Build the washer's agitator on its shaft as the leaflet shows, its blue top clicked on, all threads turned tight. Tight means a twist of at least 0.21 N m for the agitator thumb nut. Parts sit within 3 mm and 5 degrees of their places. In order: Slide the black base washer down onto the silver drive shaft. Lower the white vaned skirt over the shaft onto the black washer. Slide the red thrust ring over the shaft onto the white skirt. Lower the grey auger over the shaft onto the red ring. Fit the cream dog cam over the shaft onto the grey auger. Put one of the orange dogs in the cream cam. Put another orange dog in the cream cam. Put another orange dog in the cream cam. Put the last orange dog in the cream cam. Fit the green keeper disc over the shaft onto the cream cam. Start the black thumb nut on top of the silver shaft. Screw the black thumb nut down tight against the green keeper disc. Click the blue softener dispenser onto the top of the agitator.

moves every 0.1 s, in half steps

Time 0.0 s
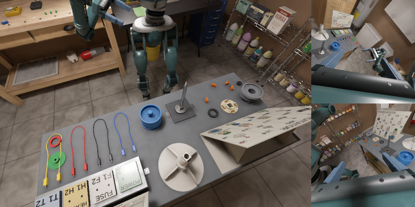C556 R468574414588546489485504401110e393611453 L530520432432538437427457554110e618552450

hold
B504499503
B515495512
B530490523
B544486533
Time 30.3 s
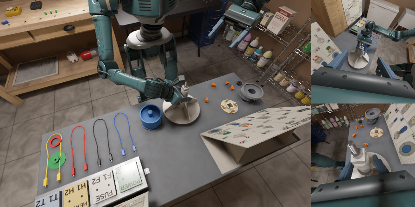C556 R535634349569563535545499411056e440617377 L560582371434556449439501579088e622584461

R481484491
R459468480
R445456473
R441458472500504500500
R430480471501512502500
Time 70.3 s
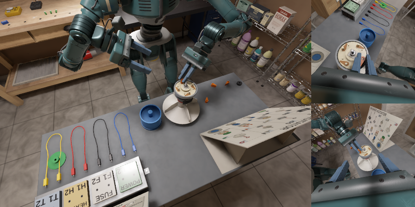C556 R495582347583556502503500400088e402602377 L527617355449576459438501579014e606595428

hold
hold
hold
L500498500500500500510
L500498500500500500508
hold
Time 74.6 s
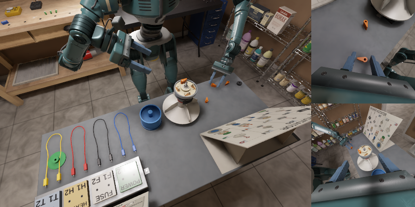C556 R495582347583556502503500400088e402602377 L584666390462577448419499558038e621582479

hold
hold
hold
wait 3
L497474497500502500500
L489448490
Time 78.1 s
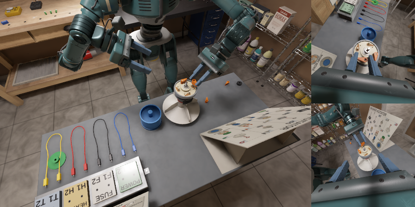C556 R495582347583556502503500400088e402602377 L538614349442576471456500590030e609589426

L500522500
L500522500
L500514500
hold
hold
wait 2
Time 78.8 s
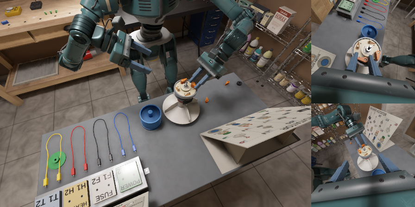C556 R495582347583556502503500400088e402602377 L538618349442576471456500590030e609590427

L500500500500500500510
L500500500500500500507
hold
hold
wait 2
L515480508
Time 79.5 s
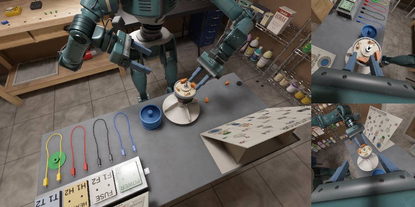C556 R495582347583556502503500400088e402602377 L538618349442576471456500590037e609590427

L531464516500498500500
L543472522500492500500
L547500522500484500497
L544538519500474500500
L542568516500468500500
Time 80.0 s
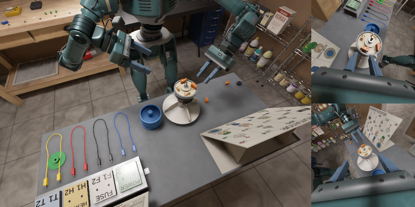C556 R495582347583556502503500400088e402602377 L549616353446576465446501584034e615588437

L540582516501466502500
L542582518501464502500
L544580519500464500500
L547580521500466500500
L549580522500466500500
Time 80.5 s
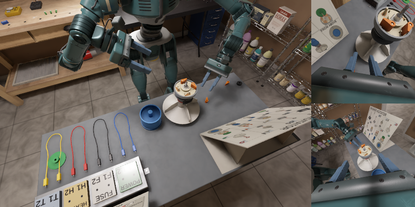C556 R495582347583556502503500400088e402602377 L559637358458576450423500564034e617593452

L552576523500464500500
L545568521500468500500
L540558518500474500500
L531546515500480500500
L523532510500484500500
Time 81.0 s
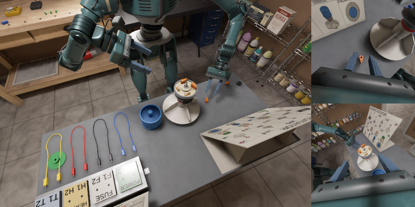C556 R495582347583556502503500400088e402602377 L570653364472576441409500542034e616597463

L512518505
hold
hold
hold
hold
L493516496
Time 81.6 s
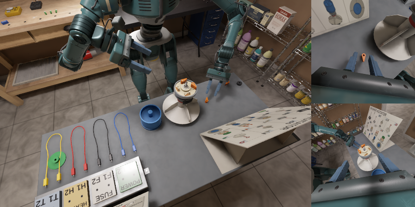C556 R495582347583556502503500400088e402602377 L572656364474576440408500539034e615597464

L487532489498502499500
L484538488
L488534487500502500500
L490530486
L494524487
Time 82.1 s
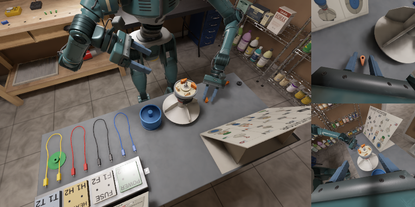C556 R495582347583556502503500400088e402602377 L568664361474575440408500540034e611603461

L496514493
hold
hold
L500500500500500500477
hold
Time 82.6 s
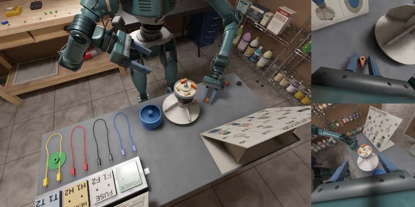C556 R495582347583556502503500400088e402602377 L568666360474575440408500540029e610604460

hold
hold
hold
hold
L500500500500500500496
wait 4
L500472500
L500440500500498500500e517478502
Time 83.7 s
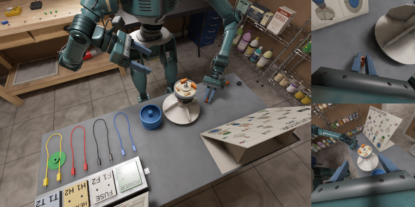C556 R495582347583556502503500400088e402602377 L568665360474575440408500540014e611603460

L498412499500492500500e519474501
L495398497500486500500e516476500
L493390496501484502500
L493388496501482502500
L491388498501482502500
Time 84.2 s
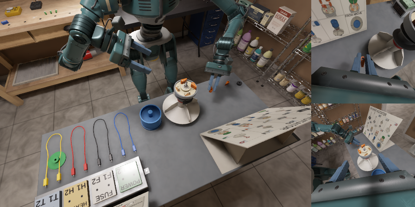C556 R495582347583556502503500400088e402602377 L567638359481575437404499529014e615597459

L491388496501482502500
L491390496501482502500
L488390495501482502500
L482390494501482502500
L473394491502480501500
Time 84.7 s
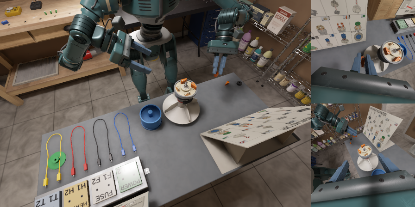C556 R495582347583556502503500400088e402602377 L564608358490575434401498512014e615594447

L457402485502478501500
L440416479502478501500
L422442473500478500500e446468378
L409468469500478500500e447450386
L401494464501478502500e443438397
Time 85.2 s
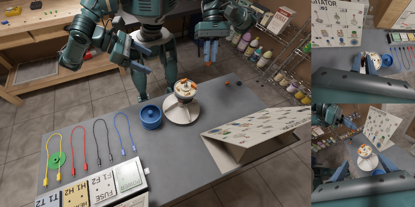C556 R495582347583556502503500400088e402602377 L548590352503575434400497492014e603586417

L399514465501480502500e439440411
L409542469501480502500e442448429
L424562473501480502500e446460446
L449576481501482504500e462474467
L465578487501486502500e473484478
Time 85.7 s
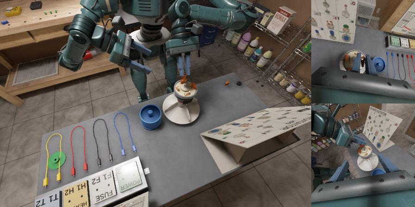C556 R495582347583556502503500400088e402602377 L526601344514576436404496474014e589574400

L482566494501490502500e483500490
L491546496
L498526499501498502500
hold
hold
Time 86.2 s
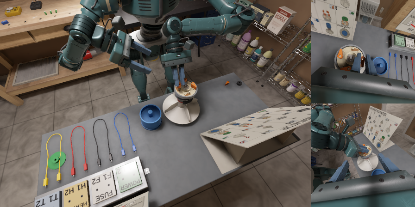C556 R495582347583556502503500400088e402602377 L524612343516576437405495469014e587575399

hold
hold
L500508500
L500516500501502502500
L500520500
L500518500
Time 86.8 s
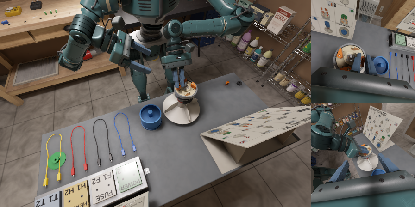C556 R495582347583556502503500400088e402602377 L524615344515576437405494470014e587577399

L500518500
L500518500
L500512500
hold
hold
hold
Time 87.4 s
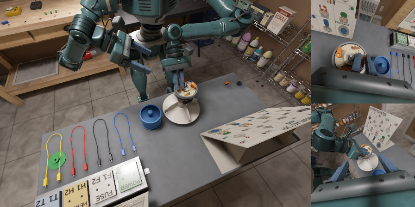C556 R495582347583556502503500400088e402602377 L524617344515576437405494470014e587578400

hold
L500502500500500500510
L500502500500500500507
L500500500
hold
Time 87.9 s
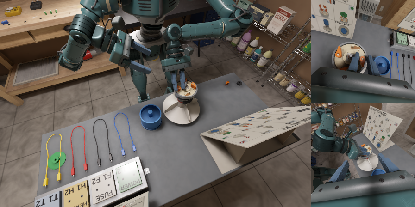C556 R495582347583556502503500400088e402602377 L524618344515576437405494470024e587578400

hold
hold
hold
hold
L497478519e503482495
L496458538500500500503e510456491
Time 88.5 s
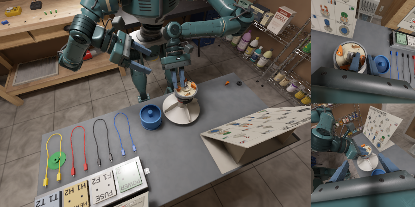C556 R495582347583556502503500400088e402602377 L523615346515576437405494470022e587577400

L516460552502500499500e526460503
L544478556506498500504e546482525
L573504557509494502500e569498548
L591524554509494502505
L599534552509494502500
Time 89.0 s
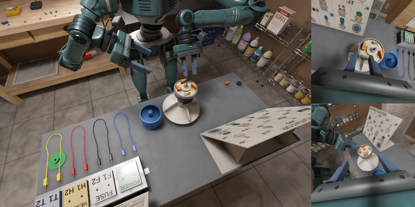C556 R495582347583556502503500400088e402602377 L537613359516579441406494467033e601572408

L600536550511494501505
L600540550511494501500
L598544550511494501500e565496603
L598548550511492501500e560488606
L595552547509492504504
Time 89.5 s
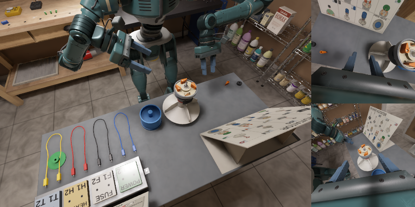C556 R495582347583556502503500400088e402602377 L565625374518585450408496461042e620572434

L593556545509494504500
L593560547511494501500
L591562546511494501500
L587564545509494502503
L587566545509494502500
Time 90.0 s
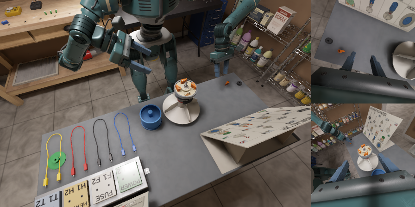C556 R495582347583556502503500400088e402602377 L586639385518589458410498456045e626570460

L584566544511494501500
L579562539509494502500
L570554535507494502500
L553542529507496502500
L539530521504496501503e500492508
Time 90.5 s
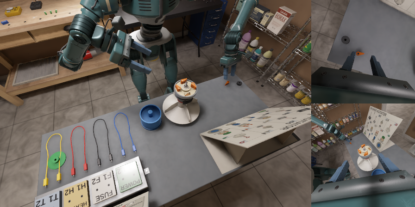C556 R495582347583556502503500400088e402602377 L606655395518593467412500452045e626568471

L519514509502498499500
hold
L500500500
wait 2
L497522497
L497544495501502502500
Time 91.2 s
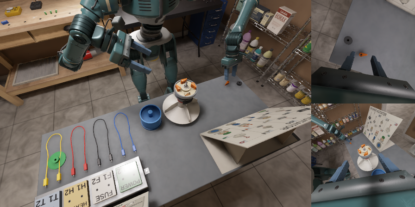C556 R495582347583556502503500400088e402602377 L607658396519593467413500451048e626568471

L498550492
L502540491
L500522494
L501508498
hold
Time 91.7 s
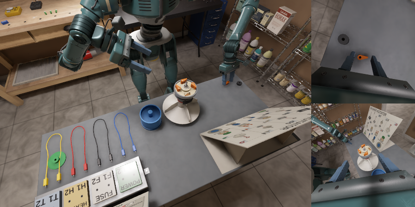C556 R495582347583556502503500400088e402602377 L607666394517593467412500452048e626572467

hold
L500498500500500500478
hold
L500500500
hold
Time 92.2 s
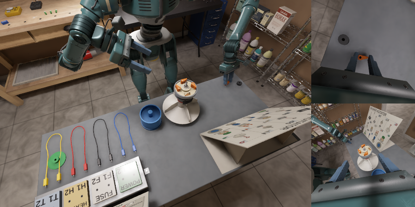C556 R495582347583556502503500400088e402602377 L607666394517593467412500452030e626572467

hold
hold
L500500500500500500496
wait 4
L495474495
L485448490
L464432474500502500500
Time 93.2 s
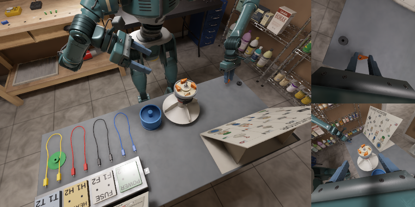C556 R495582347583556502503500400088e402602377 L606661393517593467412500452030e626570468

L446430461500504500500
L433432450500506500500e501496450
L428434449502506499500
L428434447502506499500
L428434449500504500500
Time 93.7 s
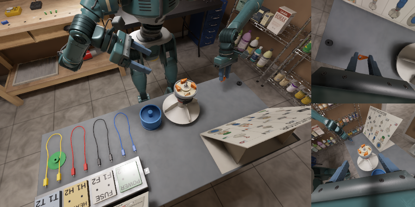C556 R495582347583556502503500400088e402602377 L588641380516593467410500456030e626569455

L428432447500504500500
L430432446501506502500
L430434446501506502500
L430434448500504500500e473482416
L429434451500504500500
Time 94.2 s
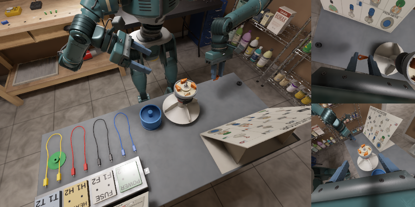C556 R495582347583556502503500400088e402602377 L570624366515593466408500460030e620568434

L428432449500506500500
L428434449500506500500
L430434448498504501500
L430434446498504501500
L428434447498506501500
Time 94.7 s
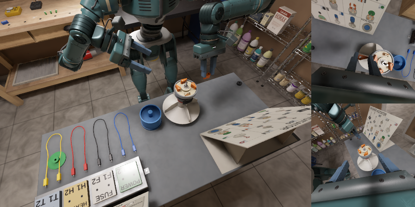C556 R495582347583556502503500400088e402602377 L552607352514593465407500464030e608561413

L428438447500506500500
L425444446501506502500
L426470447501508502500
L435502451498508501500
L461542469498506501500e465510476
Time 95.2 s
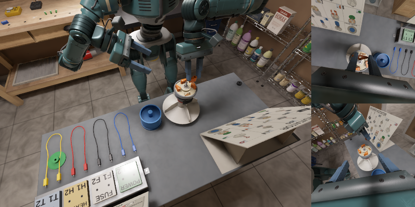C556 R495582347583556502503500400088e402602377 L533599338511593464405500470030e592556398

Re501502502 L486566487e490526494
L499564498500502500500
L502546501
L501528502
hold
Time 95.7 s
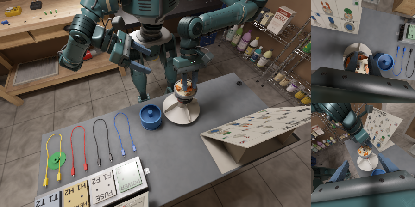C556 R495582347583556502503500400088e402602377 L533611338511593464404500471030e590562398

hold
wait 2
L500508500500502500500
L502516501
L502520501498502501500
L501520502
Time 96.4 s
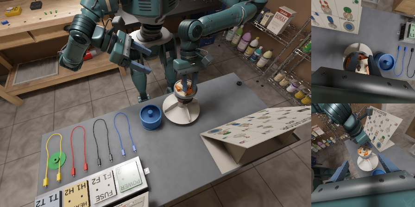C556 R495582347583556502503500400088e402602377 L533614338510593464404500472030e591563398

L500522500
L500522500
L500514500
hold
hold
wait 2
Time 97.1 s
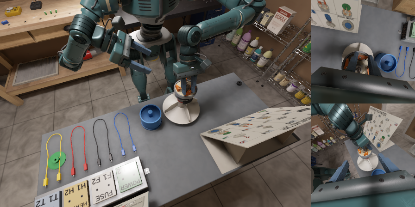C556 R495582347583556502503500400088e402602377 L533618338510593463404499473030e591565399

L502500499500500500510
L500500500500500500508
L500500500
hold
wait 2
R478518479502510499496 L498474509
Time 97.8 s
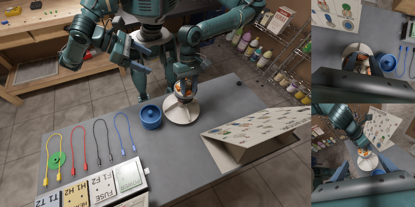C556 R495582347583556502503500400088e402602377 L533618338510593463404499473038e591565399

R453536457502522501491 L497448519500502500504
R432552440502530501500 L502432522496508501500
R425556435503534503495 L513436519492516502508
R422560432503534503500 L528446511488524503500
R421560430501536504495e478512549 L537454507485530504508
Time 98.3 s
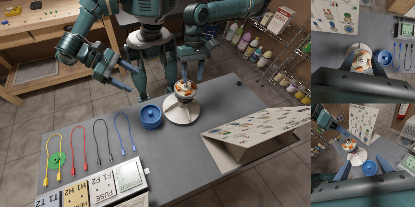C556 R481593334581557485480502402074e392603390 L535604343506591459402497480050e598559403

R419562429503536503500e485514545 L542458503483532505500
R419562431503536503495e491512538 L544460501483532505509
R418562435503536505500e492510533 L540464502483532507500
R415562438503536505495 L539466506483534507509
R414560440503536503500 L537468513483534505500
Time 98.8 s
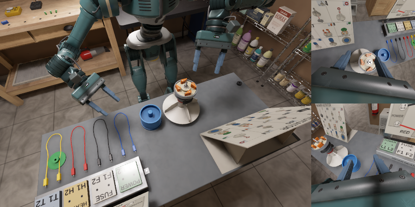C556 R457611315569561460448504415059e390607400 L546593344486583446401491513075e613559419

R411562445501536504500 L534470518483532505505
R406564451503536503500 L531474523483532507500
R405562455503536503496 L528478528483534507500
R402562460503538503500e507514519 L525480533483534505500e530502573
R401562464503538505500e509514518 L522482536483532505504e526500572
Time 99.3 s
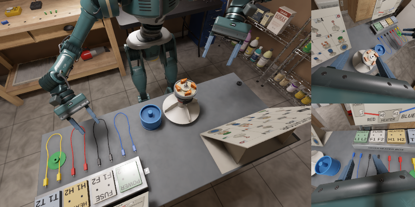C556 R433627302552563442423504436055e390609406 L554587350465573442410491543080e623560437

R399562469503536503500e508512514 L519484540483532505500
R398560474503534503496e507510512 L518488545483534505500
R397560478503536503500 L515490550483534505500
R397558478502536506500 L513490550483532505503
R395560479502536506500 L513494548485530504500
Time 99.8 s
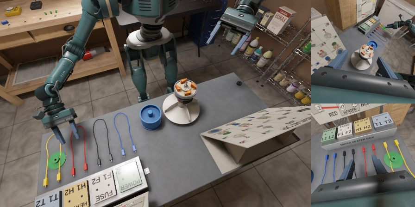C556 R406643295529566431407503464051e392612408 L558583362445562444427496568087e627561456

R399558479503536503500 L509496543486526504500
R406556482503532503500 L507498533490520503500
R417550483503528503497 L504498524492516502500
R437536488501522502500 L501498512
R456524491501516502500
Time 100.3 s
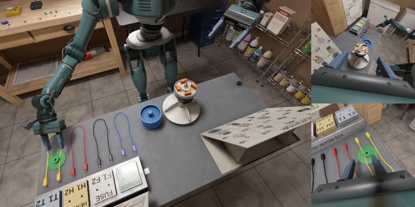C556 R383656290508568427401501489048e394612404 L560582370434556449439500579087e627562466

R476514496501510502500
hold
hold
hold
hold
